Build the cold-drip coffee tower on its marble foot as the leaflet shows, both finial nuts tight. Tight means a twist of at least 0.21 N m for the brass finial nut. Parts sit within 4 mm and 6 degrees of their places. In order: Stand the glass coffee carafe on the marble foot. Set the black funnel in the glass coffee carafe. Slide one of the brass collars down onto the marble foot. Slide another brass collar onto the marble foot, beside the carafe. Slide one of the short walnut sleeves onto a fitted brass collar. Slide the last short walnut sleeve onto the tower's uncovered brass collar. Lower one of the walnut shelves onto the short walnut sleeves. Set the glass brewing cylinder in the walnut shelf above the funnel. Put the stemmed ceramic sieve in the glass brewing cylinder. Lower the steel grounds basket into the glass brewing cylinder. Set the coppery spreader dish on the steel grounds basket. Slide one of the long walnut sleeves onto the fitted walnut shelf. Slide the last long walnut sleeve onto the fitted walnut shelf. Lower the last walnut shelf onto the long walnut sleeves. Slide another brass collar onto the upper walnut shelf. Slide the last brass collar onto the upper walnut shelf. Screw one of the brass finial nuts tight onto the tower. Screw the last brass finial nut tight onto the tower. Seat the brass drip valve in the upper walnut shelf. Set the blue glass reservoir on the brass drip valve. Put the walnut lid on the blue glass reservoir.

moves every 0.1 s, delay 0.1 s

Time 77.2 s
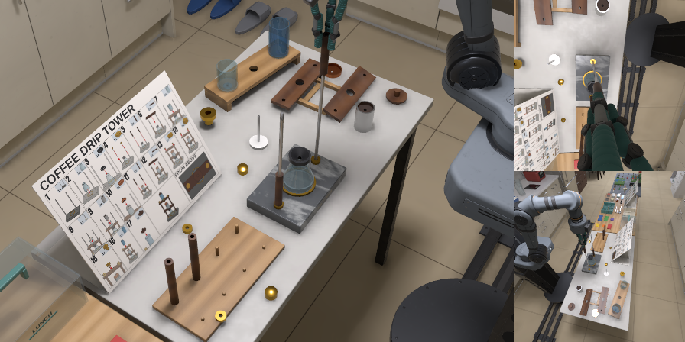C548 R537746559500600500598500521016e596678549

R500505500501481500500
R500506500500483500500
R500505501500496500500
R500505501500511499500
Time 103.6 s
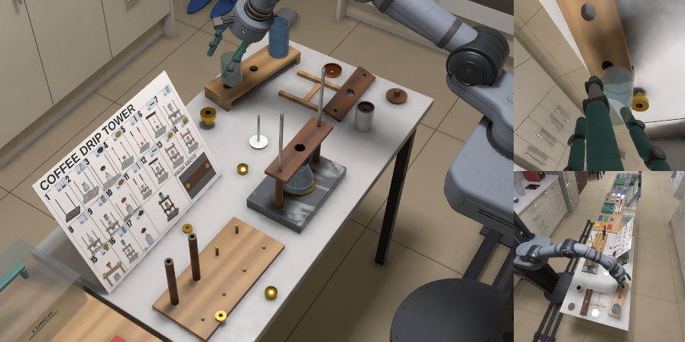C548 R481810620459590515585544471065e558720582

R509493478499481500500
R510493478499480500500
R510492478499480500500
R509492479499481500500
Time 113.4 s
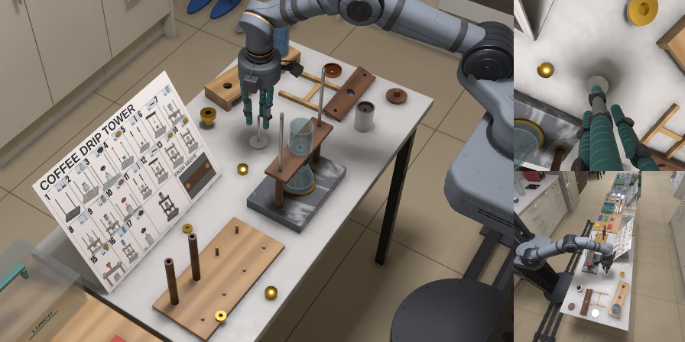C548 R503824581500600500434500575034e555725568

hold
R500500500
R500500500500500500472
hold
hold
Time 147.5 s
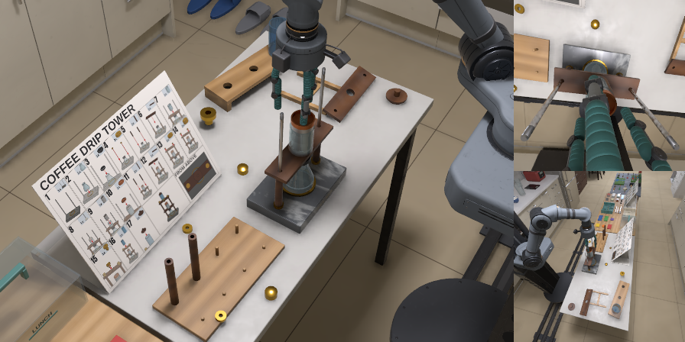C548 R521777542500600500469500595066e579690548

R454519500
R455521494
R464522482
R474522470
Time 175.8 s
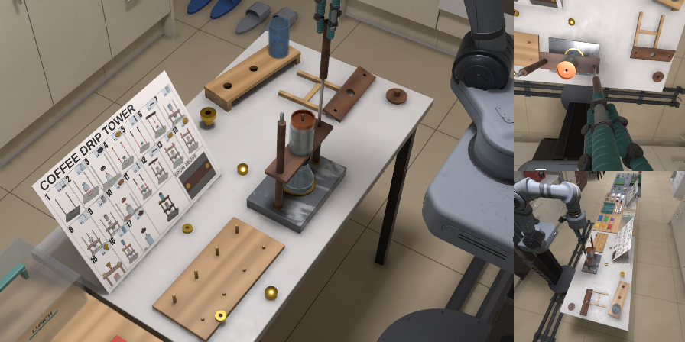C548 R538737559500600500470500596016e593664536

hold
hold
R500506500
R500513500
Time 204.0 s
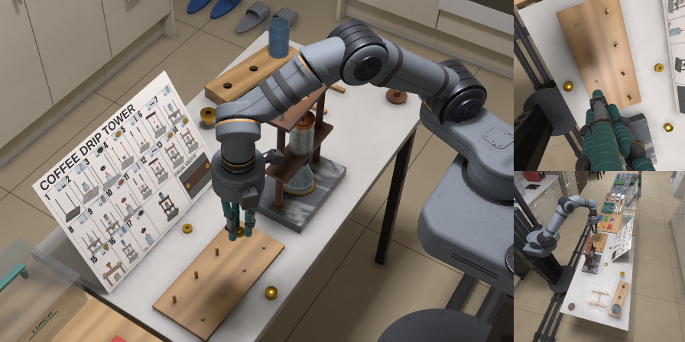C548 R493800480499600499402499518022e545704500

R512460534
R512460534
R512461534
R512461533
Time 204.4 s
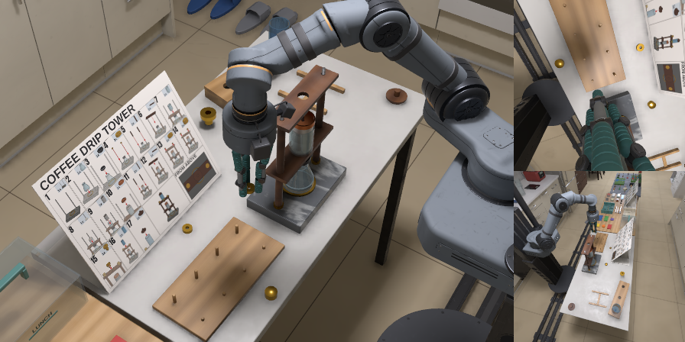C548 R499782494499600499402499518022e555693510

R512460533
R512461533501500499500
R511464531
R510468527
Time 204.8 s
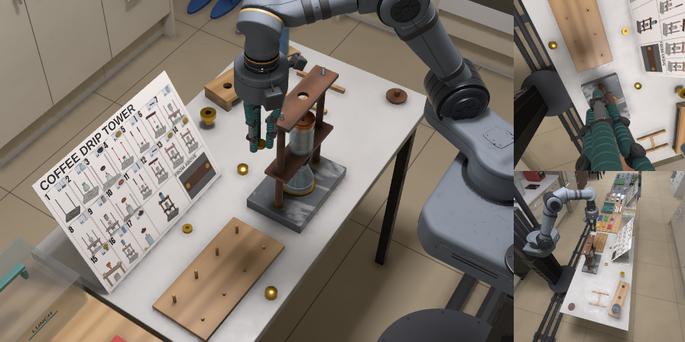C548 R504765509499600499402499518022e563687518

R507477520
R504486512
R501494505
hold
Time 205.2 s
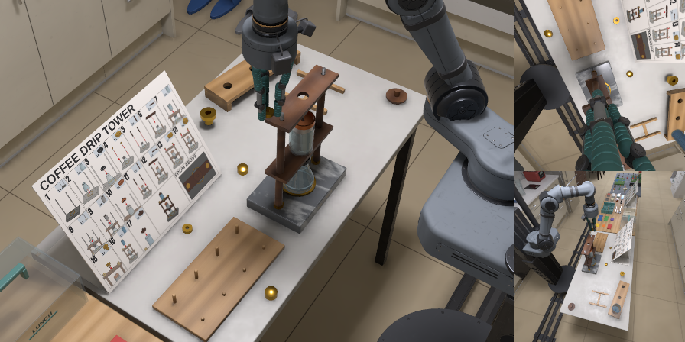C548 R507754518500600500402500518022e566684521

hold
hold
R503501503
R507503506
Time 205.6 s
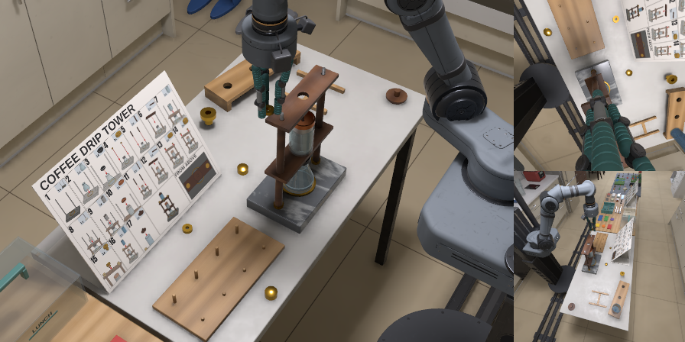C548 R507754518500600500402500518022e566684521

R512505509
R516506512
R514505511
R509504507
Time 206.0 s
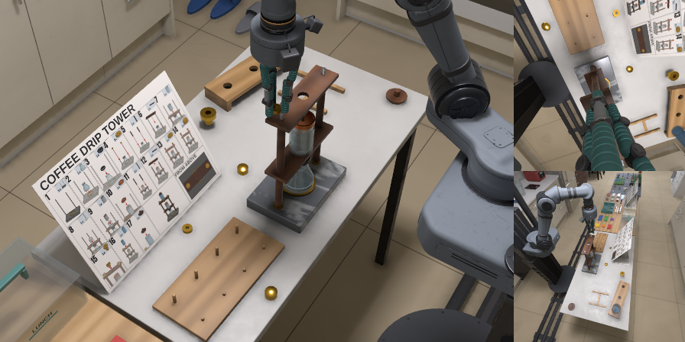C548 R512756522500600500402500518022e571683523

R504505503
R501507501
R500507500
R500506500
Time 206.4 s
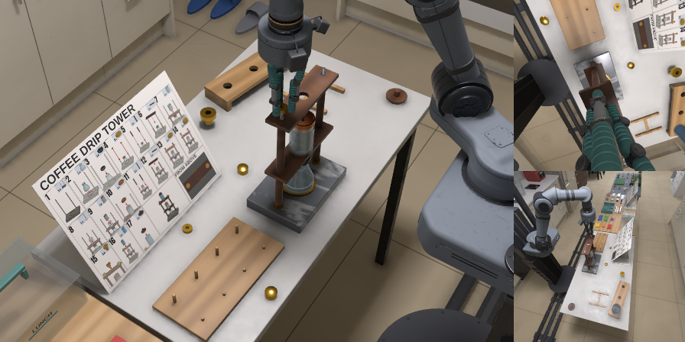C548 R514759524500600500402500518022e574682524

R500506500
R500506500
R500506500
R500507500
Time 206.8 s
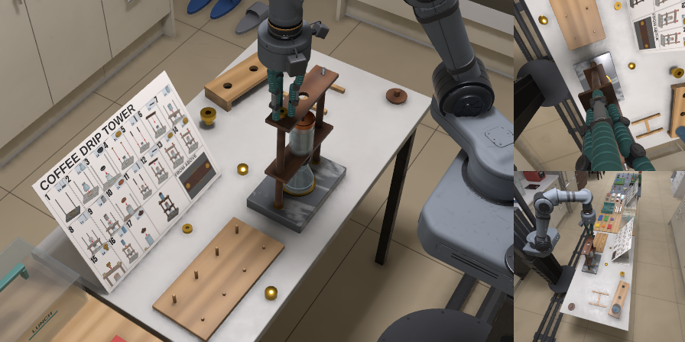C548 R514762524500600500402500518022e573683525

R500507500
R500506500
hold
R500501500
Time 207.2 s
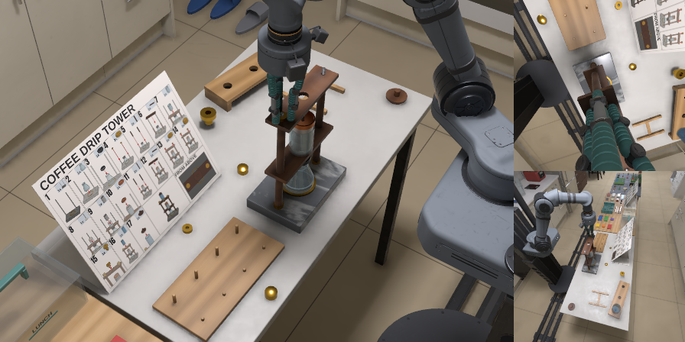C548 R514764524500600500402500518022e573683525

hold
hold
R500500500500500500518
hold
hold
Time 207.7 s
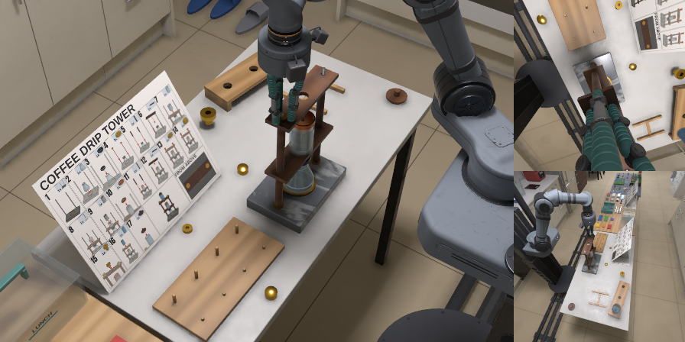C548 R514765524500600500402500518022e573683525

hold
hold
hold
hold
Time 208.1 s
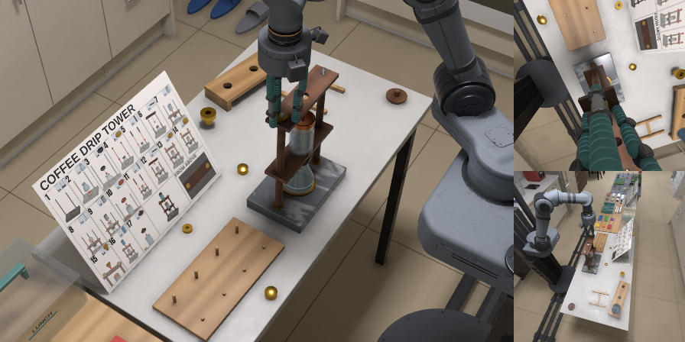C548 R514764523500600500402500518040e573683525

hold
R500496501
R500489500
R499484499
R497483496
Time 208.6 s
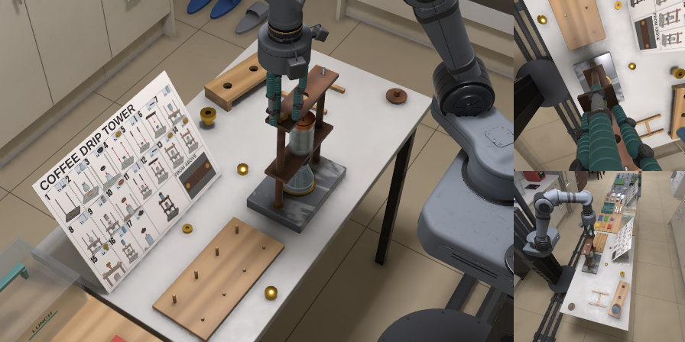C548 R514763524500600500402500518040e573683525

R493493491
R487506485
R480517478
R475524473500500500504e474515489
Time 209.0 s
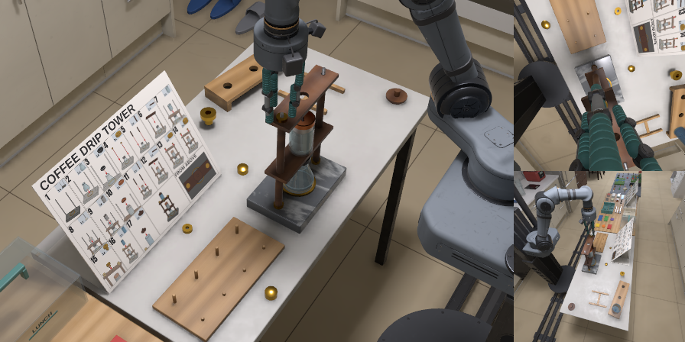C548 R511759520500600500402500518040e570683523

R472530474
R471535481
R470539489
R471542496
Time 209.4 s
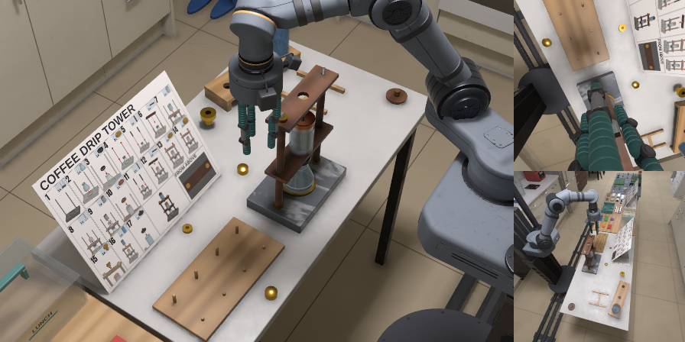C548 R500772510501600500402501518044e557691517

R472543501
R472543503
R471543504500500501500
R471544504
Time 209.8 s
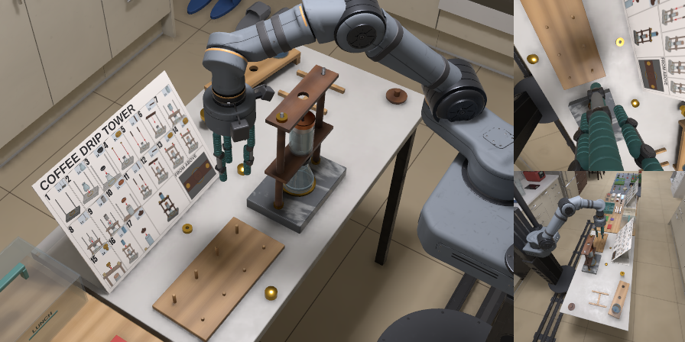C548 R488791509501600500402501518044e544702515

R471544503
R471543503
R472543504
R472543504
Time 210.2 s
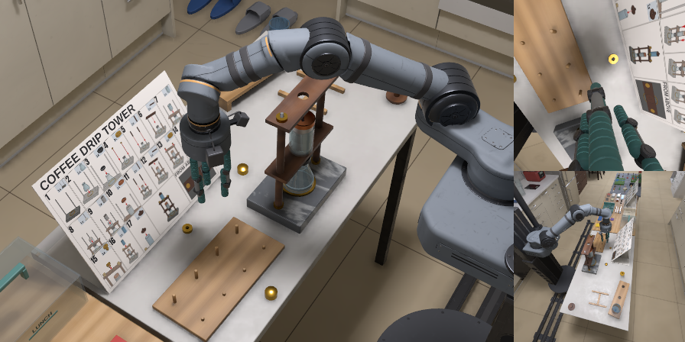C548 R476810510502600500402502518044e530717513

R473539503
R476534503
R483525503
R490515502
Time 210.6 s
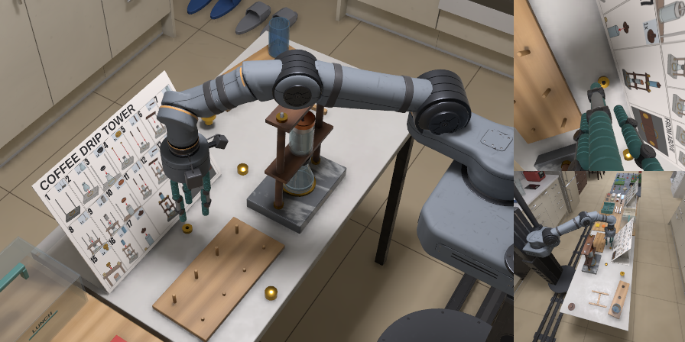C548 R465827511502600500402502518044e519733511

R495506502
hold
hold
hold
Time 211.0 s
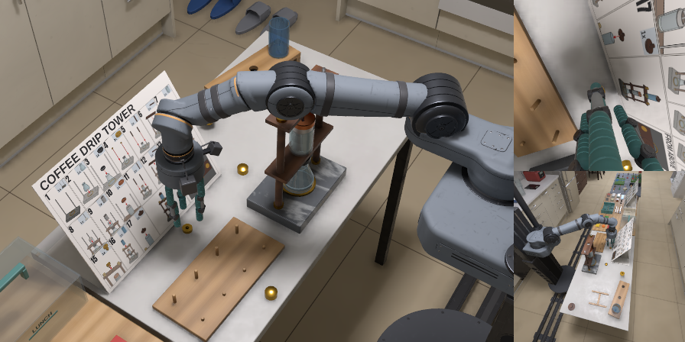C548 R462831511501600500402501518044e517737511

hold
R499506500
R499514500e501514501
R499520500e501517501
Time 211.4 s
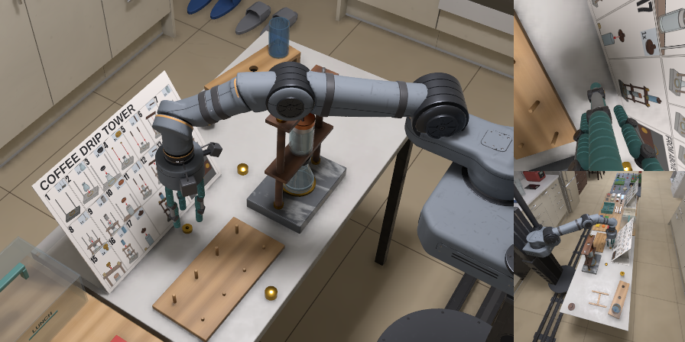C548 R462833511501600500402501518044e517738511

R499522500
R499520499
R500516499
R500508500
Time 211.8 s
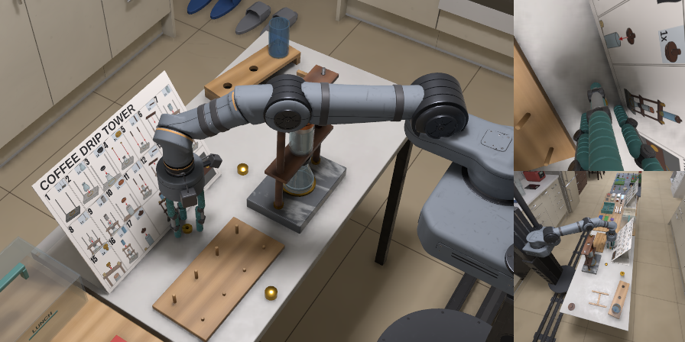C548 R462842511501600500402501518044e516746511

hold
hold
R500501500500500500476
hold
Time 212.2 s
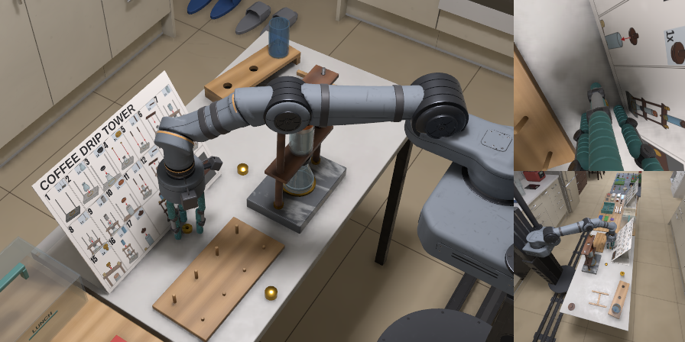C548 R462843511501600500402500518044e516747511

hold
hold
hold
R500500500499500500495
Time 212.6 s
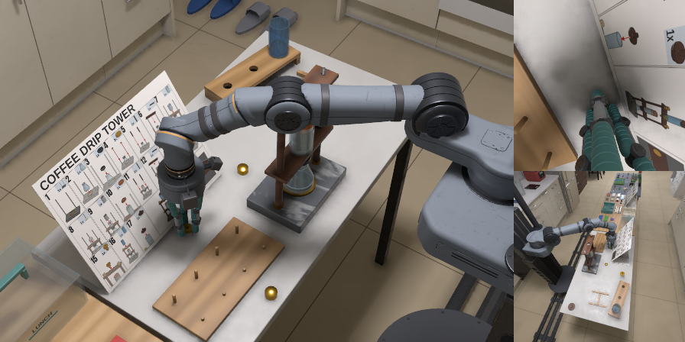C548 R462843511500600500402500518022e516747511

hold
R500494501
R500488500
R500485500
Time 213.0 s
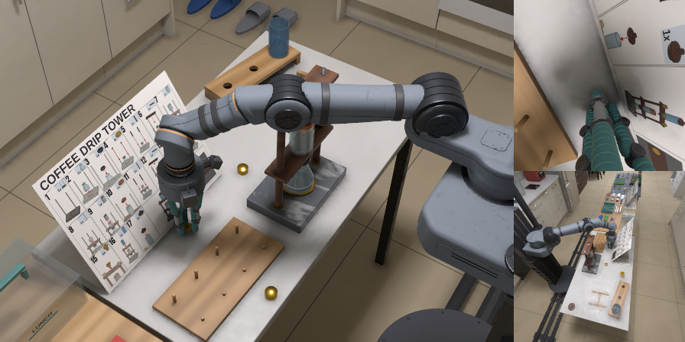C548 R462841511500600499402500518022e517746511

R500486500
R500492500
hold
hold
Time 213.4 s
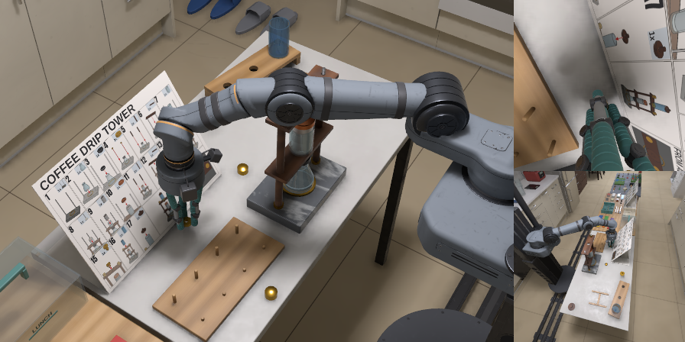C548 R462836511500600499402500518022e517742511

hold
R503495504
R507489507500501500500
R513479513500503500500
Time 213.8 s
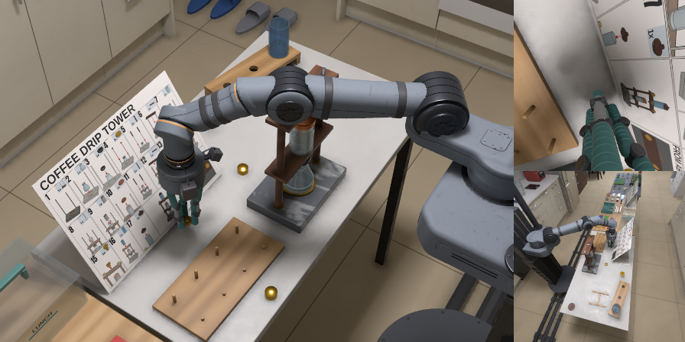C548 R463835512500600500402500518022e517741512

R518470518500504500500
R522464522500504500500
R525461524500504499500
R526459525500505498500
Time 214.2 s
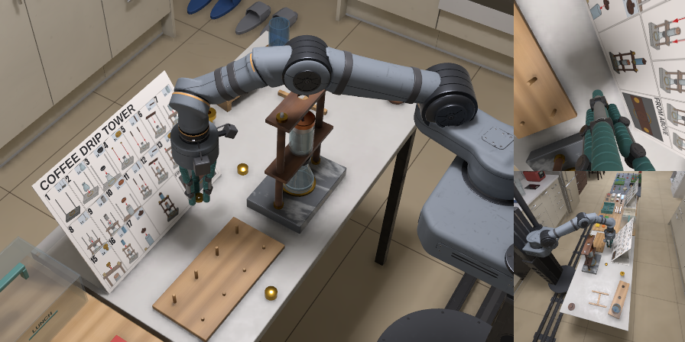C548 R470822520499600500403499524022e525728518

R525459525500505498500
R525459525500505499500
R525459525499505499500
R525459525499505499500
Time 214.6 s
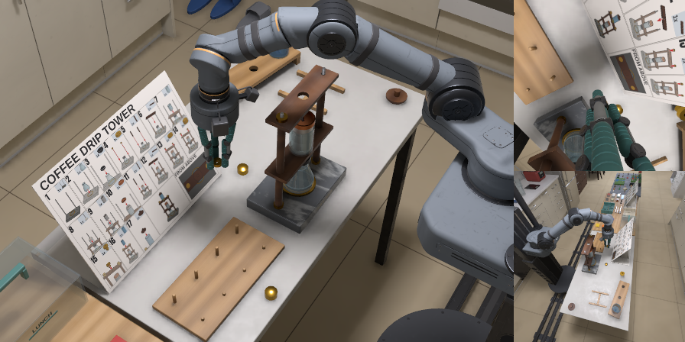C548 R481804531499600500405499531022e536713526

R525459526500505498500
R525459525500504498500e525480513
R525460525500504499500
R528461524500505499500
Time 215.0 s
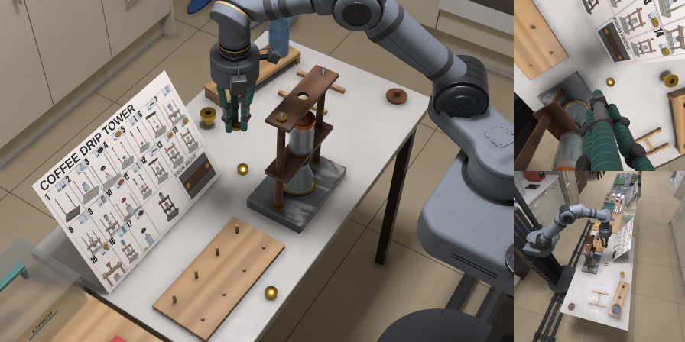C548 R492786542499600500407500537022e548701532

R530461522500506499500
R533463519500505499500
R537465517500505499500
R541467514500506498500
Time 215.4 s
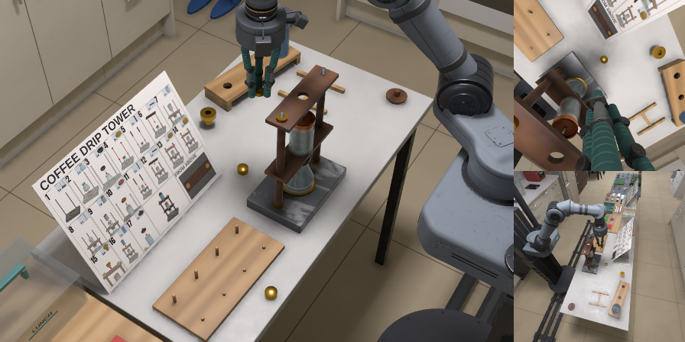C548 R505770551499600500410499544022e561692537

R543469511500506498500
R541474507500505499500
R538479505500505499500
R528485503
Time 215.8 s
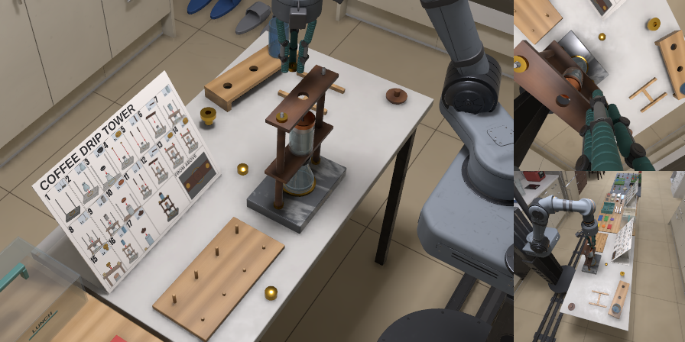C548 R523757556499600500414499552022e578683537

R516491502500502498500
R506496501
hold
R500500500
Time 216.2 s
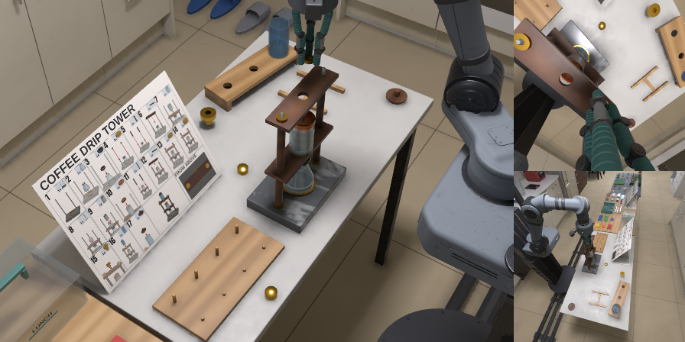C548 R529754557500600500416500554022e585681537

hold
R501500500
R504501501
R508503502
R515506504
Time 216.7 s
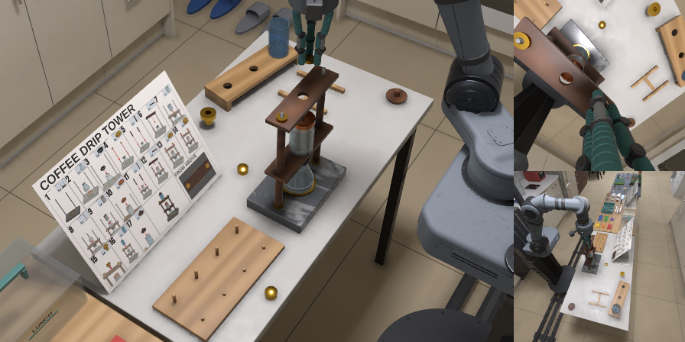C548 R530754557501600500416500554022e585681537

R520507505
R518506504
R511504502
R505505501
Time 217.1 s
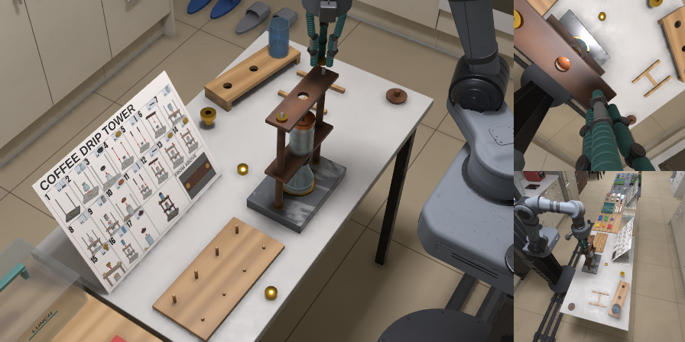C548 R537756559500600500416500554022e592679537

R501507501
R500507501
R500506500
R500506500
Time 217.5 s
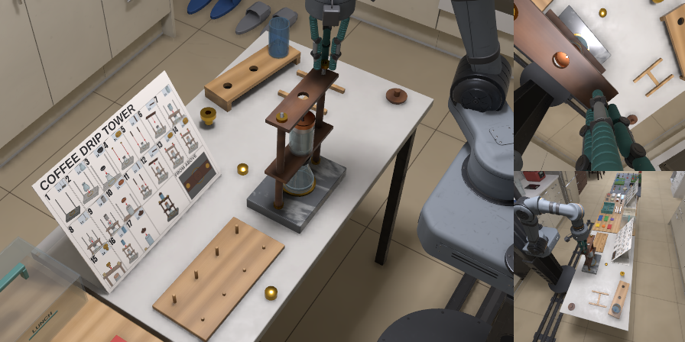C548 R538759559501600500416500554022e593679537

R500506500
R500507500
R501508500
R501507500
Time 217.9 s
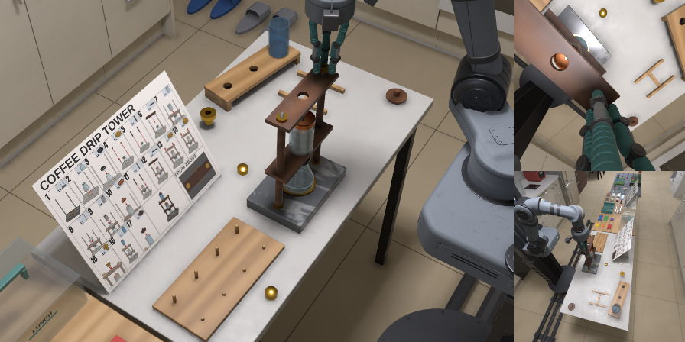C548 R538762559500600500416500554022e593680537

R501506500
hold
R501501500500500500500
hold
